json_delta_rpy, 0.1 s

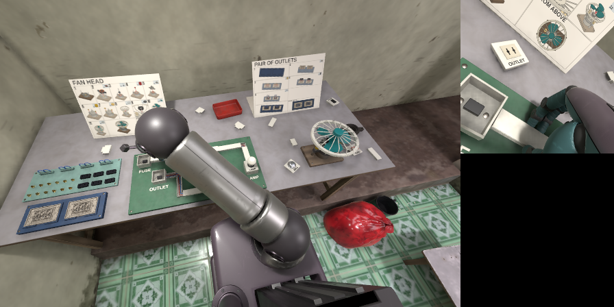R 545 373 860, -12 1 -99, 99 -3 -12, 21, tips 15 27 124, 24 63 126, 6 64 125, -10 43 56, -22 42 51. Base. Camera 12 142 1608, 54 -11 -84, -20 -98 0

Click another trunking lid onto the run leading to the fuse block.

{"arm": {"position": {"x": 0.9, "y": 0.8, "z": -0.8}, "rotation": {"roll": 0.1, "pitch": -1.5, "yaw": 0.0}, "grip": 0.07}}
